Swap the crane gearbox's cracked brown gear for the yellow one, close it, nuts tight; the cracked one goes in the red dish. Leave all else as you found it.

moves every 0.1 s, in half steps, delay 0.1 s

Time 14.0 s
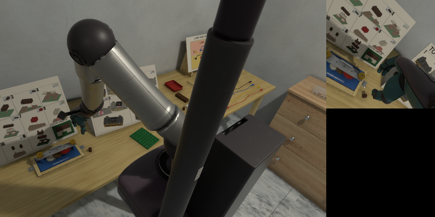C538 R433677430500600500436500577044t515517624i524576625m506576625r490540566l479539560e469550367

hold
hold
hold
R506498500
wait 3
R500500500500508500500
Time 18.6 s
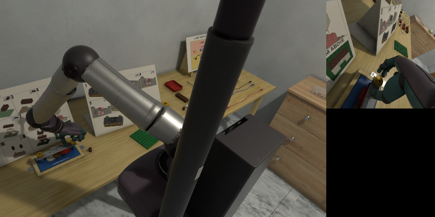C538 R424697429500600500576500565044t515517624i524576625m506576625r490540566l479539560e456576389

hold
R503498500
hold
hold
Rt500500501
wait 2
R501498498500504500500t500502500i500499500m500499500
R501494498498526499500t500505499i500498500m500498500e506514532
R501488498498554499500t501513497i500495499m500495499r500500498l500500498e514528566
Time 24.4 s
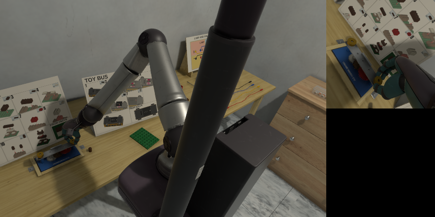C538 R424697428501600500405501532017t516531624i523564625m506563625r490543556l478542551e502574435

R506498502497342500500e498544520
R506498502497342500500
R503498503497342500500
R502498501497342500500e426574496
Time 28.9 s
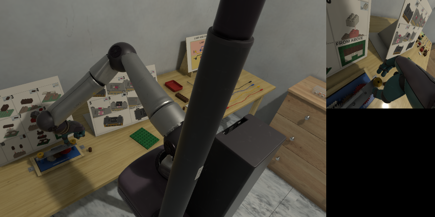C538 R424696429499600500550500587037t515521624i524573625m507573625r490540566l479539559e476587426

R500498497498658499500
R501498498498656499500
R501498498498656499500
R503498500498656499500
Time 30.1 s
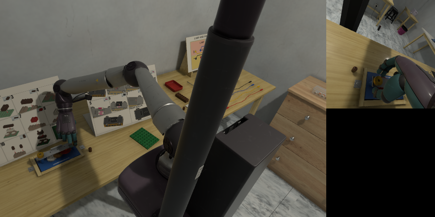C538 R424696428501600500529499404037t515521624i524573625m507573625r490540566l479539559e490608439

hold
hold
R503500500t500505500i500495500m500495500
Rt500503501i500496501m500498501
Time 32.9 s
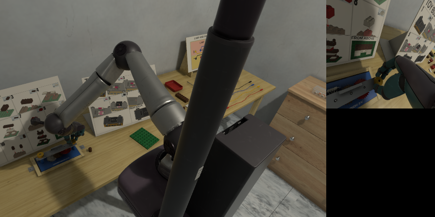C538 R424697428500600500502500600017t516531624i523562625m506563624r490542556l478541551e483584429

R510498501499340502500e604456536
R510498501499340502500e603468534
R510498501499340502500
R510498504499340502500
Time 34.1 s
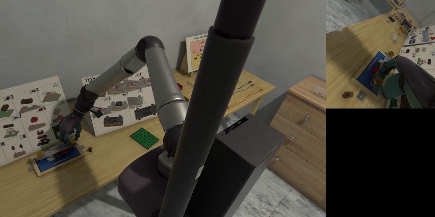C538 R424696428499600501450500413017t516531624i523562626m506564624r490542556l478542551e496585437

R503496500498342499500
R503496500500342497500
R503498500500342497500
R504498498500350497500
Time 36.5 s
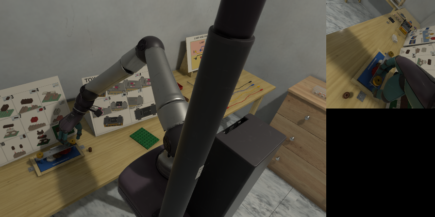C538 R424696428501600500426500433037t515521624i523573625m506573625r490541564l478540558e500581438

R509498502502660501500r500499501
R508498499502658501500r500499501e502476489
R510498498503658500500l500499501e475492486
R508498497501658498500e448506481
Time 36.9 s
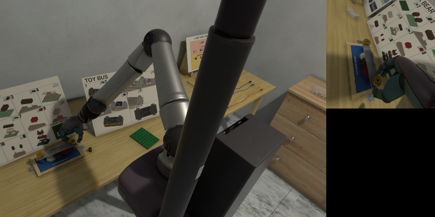C538 R424696429500600499401500511037t515521624i523573625m506573625r490540566l479540559e505574437

R508500494503658497500e422516474
R507502492503656497500e403530468
R507500492503656497500e397536463
R505500494501656496500e397550463
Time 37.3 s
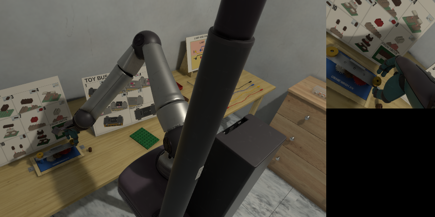C538 R424696429499600499441501581037t515521624i523573625m506573625r490540566l478539560e497576434

R504498493501658496500e406556465
R504498493501658496500e416564469
R502498494501658496500e426572472
R501498496500656497500
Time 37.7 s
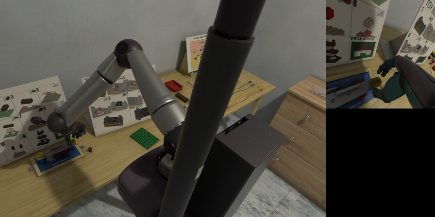C538 R425696429499600499521501598037t515521624i523573625m506573625r490540566l478539560e482583429

R501498496500656497500
R500498497500656497500
R500498497500656497500
R500498497498656499500
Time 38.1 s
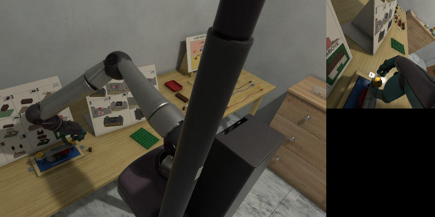C538 R424696428499600500586500550037t515521624i523573625m506573625r490540566l478539560e474594426

R503498500498656499500
R502498501498656499500
R502496501498656499500
R502496501498656499500
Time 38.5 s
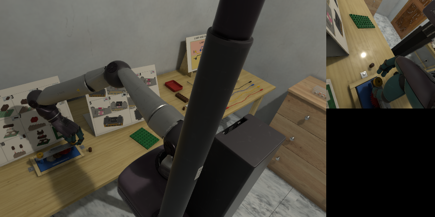C538 R424696428500600500595500470037t515521624i523573625m506573625r490540566l478539560e474604428

R502498501500658500500
R503500503499650502500
R503500500499612502500
R503498500
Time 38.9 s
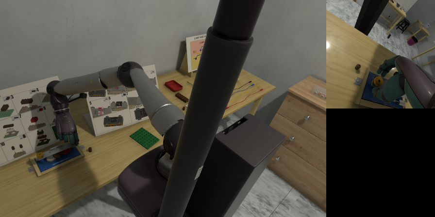C538 R424696428501600501544500410037t515521624i523573625m506573625r490540566l478539560e485607436

R501498498499528502500
hold
hold
hold
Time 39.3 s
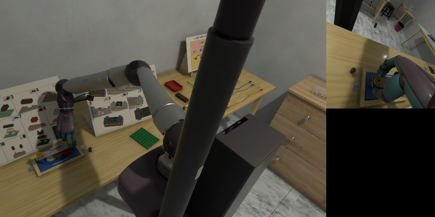C538 R424696428500600500525500403037t515521624i523573625m506573625r490540566l478539560e492607440

Rt500505500i500494500m500495500
R501500498t500501500i500499500m500500501
R501500498500498500500t500508499i500497499m500497499r500500499l500501499
Rt500504500i500495500m500495500r501500500l501500500
Ri500496500m500495500r500500501
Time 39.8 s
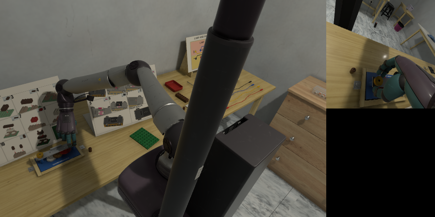C538 R424696428500600500525500403031t515524624i523570625m506571625r490540566l478539560e492607440

R501498498500496500500t500502501i500497501r500500501
R501498498500492500500t500503500i500496500m500496500
R501498498500486500500t500504500m500496500
R501498498500474500500t500505499i500497499m500498499r500500499
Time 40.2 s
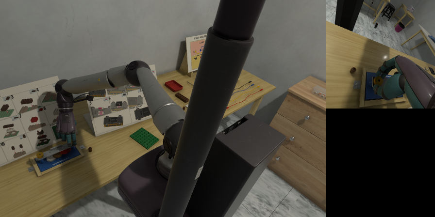C538 R424696428501600500528499404021t515529624i523564626m506565625r490540567l479539560e491607439

R503498500500458500500t501512497i499495498m500495498r500500497l500500498
R503498500500422500500t501519494i499491497m500492496l500500497
R503498500500386500500r500500497l501500497
R501498498500360500500t501518494i499491498m500491497r500500497l501501497
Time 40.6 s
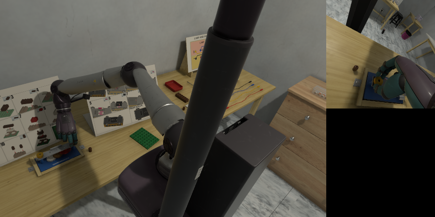C538 R424696428500600500545500411018t516531624i523563625m506564625r490540564l479539558e487608437

R501498498500348500500t501518494r500500497
R501498498500344500500r500500497l500500498
R504498498500342500500r500500497l500500498
R504498498500342500500
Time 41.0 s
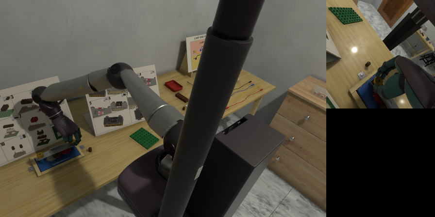C538 R424696428500600500594500466017t516531624i524562625m507563625r490540561l479540555e476606430

R504498498501340498500r500501497l500501498
R504498495501340498500
R504498495501340498500
R505498497500340500500r499501499l500501499
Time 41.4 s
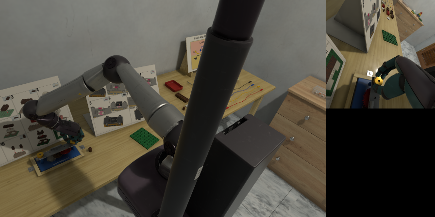C538 R424696428500600500588500548017t516530624i524562625m507563625r491541558l479540552e474597426

R505500497500340500500
R507500495499340502500
R507500495499340502500r500501499l500501499e574434528
R508500497499340502500e587440534
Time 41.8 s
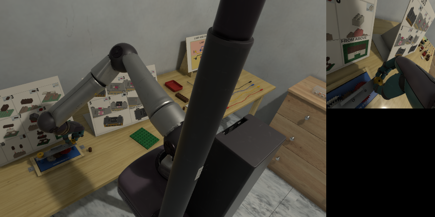C538 R424696428500600500523500597017t516531624i524562625m507563625r490541557l478541552e480585427

R510498498499340502500e597452538
R510500498499340502500e603458537
R511500499499340502500e600472535
R510498501499340502500e591480529
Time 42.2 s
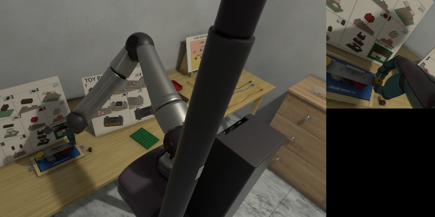C538 R424696428500600500443500582017t516530624i524562625m507563625r490542556l478542551e493577432

R510498501499340502500
R510498501499340502500t499519493r500501500
R508498499499340502500
R508500499499340502500
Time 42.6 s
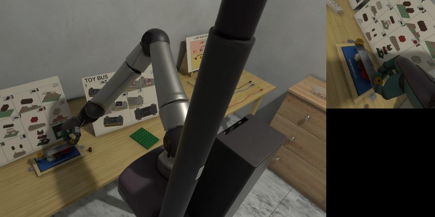C538 R424696428500600500401500512017t516530624i524562625m507563625r490542556l478542551e504574436

R507498501500340500500e470552513
R507498501498342499500
R507498501498342499500
R506498500498342499500
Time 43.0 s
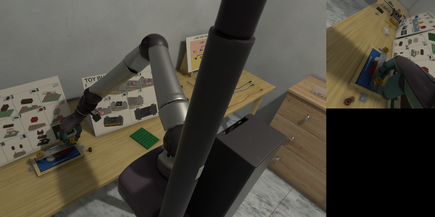C538 R424696428499600501425500434017t515531624i524562625m507563625r490543556l478542551e502580438

R506498500498340499500
R504498498500340497500
R504498498500340497500
R504498498500342497500
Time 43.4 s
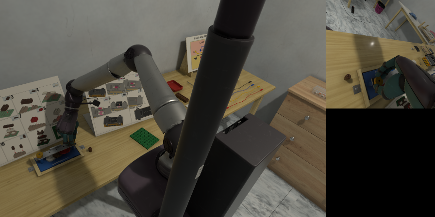C538 R424696428499600500500500400017t515531624i524562625m507563625r490543556l478542551e488591436

R504498498500350497500
R504498498500388497500t501519494m499491496
hold
R504498498500470497500
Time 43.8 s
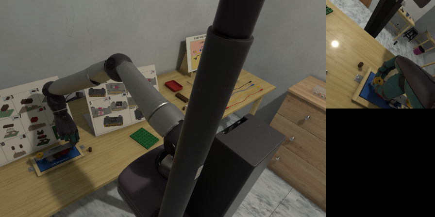C538 R424696428499600500571501429017t515531624i524562625m506563625r490543556l478542551e474597427

R504498498500490497500
hold
hold
R503498500500502500500t501514496i499494498m500493497
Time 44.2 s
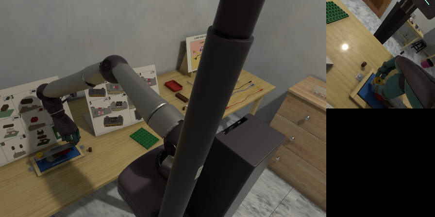C538 R424696428500600499579499439017t515531624i524562625m506563625r490543556l478542551e472597425

R503498500500508500500t500505499i500498499m500498499
R503498500500532500500t500499500i500501500m500501500
R503498500500560500500t500497500i500503500m500503500
R503498500500598500500t500495500i500505500m500505500
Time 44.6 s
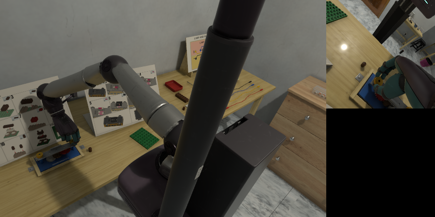C538 R424696428501600499577499436019t515529624i524562625m506564625r490543556l478542551e472597425

R504496501500626500500t500491500i500511500m500509500r500500503l500498504
R504496501500644500500t500494500i500508500m500506500r500499504l500499503
R504496501500654500500r500498507l501498506
R504496501500656500500l500500503
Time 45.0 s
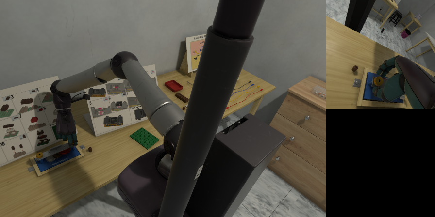C538 R424696428500600500530500404036t515522624i524572625m506572625r490542559l478541553e482595432

R504496501499658502500r500500503l500500503e603428532
R506496502499658502500r500500502l500500502
R506498502499660502500r500500502
R507498504500660500500
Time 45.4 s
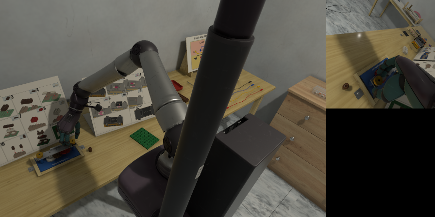C538 R424696428501600500450500413037t515521624i524573625m506573625r490541564l478540557e497584438

R507498504500658500500r500499501l501500501
R509498502500658500500r500499501
R508498499503658500500l500499501e499472486
R510500498501658498500l500499501
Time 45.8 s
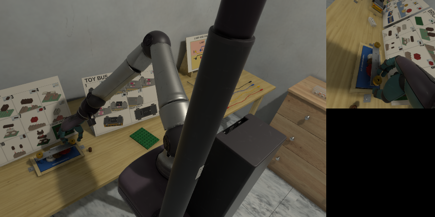C538 R424696428500600499402500479037t515521624i524573625m506573625r490540566l479540559e505575437

R508500497503658497500
R510500495503658497500
R507500492503658497500e403524465
R507500492503656497500e400534463
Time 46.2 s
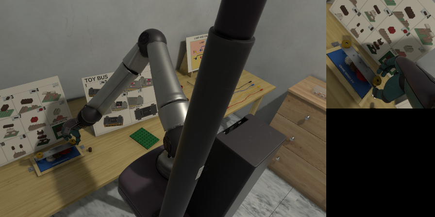C538 R424696429500600498419501559037t515521624i524573625m506573625r490540566l479539560e499574434

R504498493503656497500e403550465
R504498493503656497500e407560466
R502498494501658496500
R502498494501658496500
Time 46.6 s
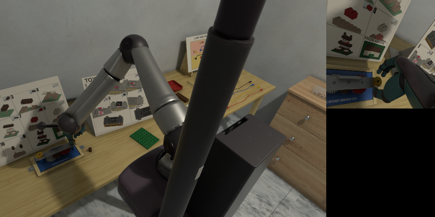C538 R424696428499600499489501599037t515521624i524573625m506573625r490540566l479539560e485580429

R501498496500658497500
R501498496500656497500
R500498497500656497500
R501498498498656499500
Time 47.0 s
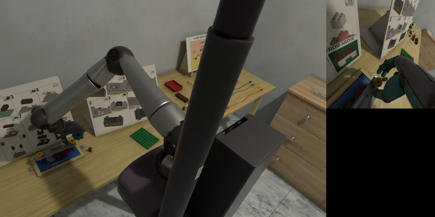C538 R424696428499600500567500574037t515521624i524573625m506573625r490540566l479539560e475590426

R501498498498656499500
R503498500498656499500
R503496500498656499500
R502496501498656499500
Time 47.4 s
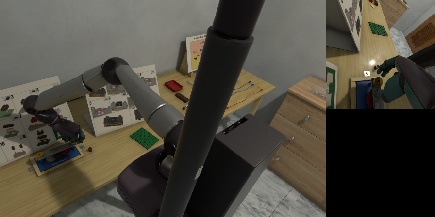C538 R424696428500600500600500501037t515521624i524573625m506573625r490540566l479539560e473601427

R502496501498656499500
R502498501500656500500
R503500503500650500500e601514567
R503498500499612502500
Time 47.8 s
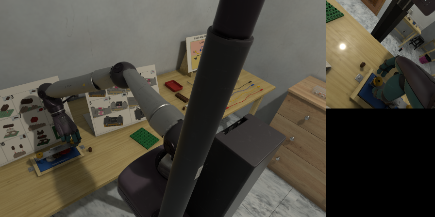C538 R424696428501600500568500427037t515521624i524573625m506573625r490540566l479539560e481606433

R503498500
hold
hold
hold
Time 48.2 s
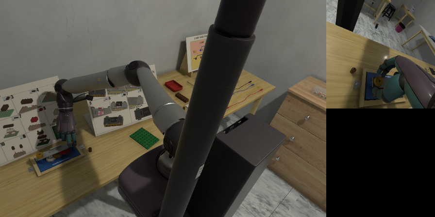C538 R424696428501600500526500404037t515521624i524573625m506573625r490540566l479539560e491607440

hold
R503498500500500500500t500506500i500495500m500495500
R501500498t500502500i500499500m501500500
Rt501508499i500497500m500497500r500500499l500500499
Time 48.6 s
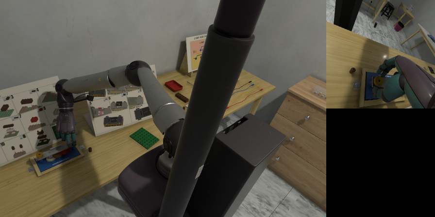C538 R424696428500600500525500403032t515524624i524570625m506570625r490540566l479539560e492607440

R501500498500498500500t500504500i500496500m500496500r500501500l501500500
hold
R503498500500496500500t500502500i500496500m500495500r500500501
R503498500500492500500t500503500i500496500m500495500
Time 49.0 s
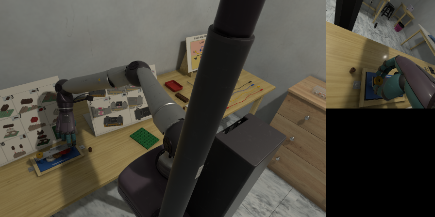C538 R424696428500600500526500403023t515528624i524566625m506566625r490541566l479539560e492607440

R503498500500486500500t500503500i500496500
R501498498500474500500t500502500i500499500m500499500
R503498500500458500500t501508498i499497499m500497498r500500498l500500498
R503498500500434500500t501515496i499494498m500494497r500500497l500500497
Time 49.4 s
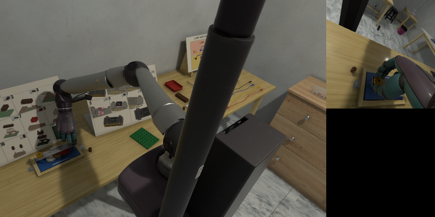C538 R424696428500600500534499406021t515529624i524564626m506564626r490540566l479539560e490608439

R503498500500412500500t501517494i499492497m500492496
R501498498500396500500t501518495i499491498m500491497r500500497l501500497
R501498498500390500500t501518494i499491497m500491497r500500497
R503498500500386500500t500519494l501500498
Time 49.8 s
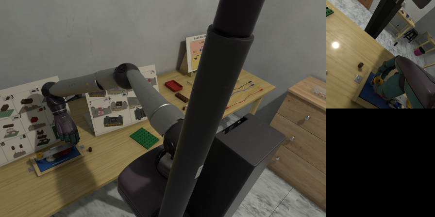C538 R424696428500600500572500430018t516531624i524563625m506563625r491540563l479539556e482608434

R503498500500386500500i498491497r500500497l500500498
R503498500500386500500l500500498
R503498500500386500500r499500497l500500498
R504498498500386500500
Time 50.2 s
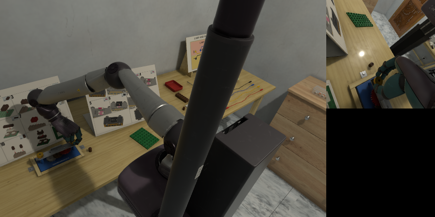C538 R424696428500600499599500483017t516530624i524563625m506563625r491540559l479539554e475605429

R504498498500384500500
R503498497500384500500r500501499l500501499
R503498497500384500500
R503498497500386500500
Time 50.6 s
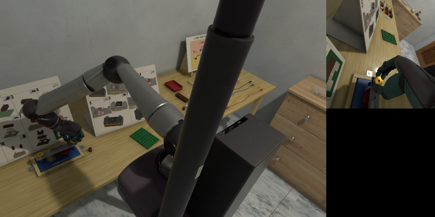C538 R424696428500600499590500543017t516530624i524563625m506563625r490540558l479540552e473598427

R504498498502386501500r500501499l500501499
R504496498502386501500
R504496498500386500500
R504494498500386500500r500501499l500501500
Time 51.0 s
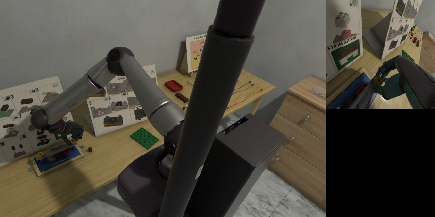C538 R424696428500600500549500587017t516530624i524563625m506563625r490541557l478541551e476590427

R504494498500386500500e555448519
R504494498499386502500
R504494498499386502500t499519494r499502499
R504494498499386502500
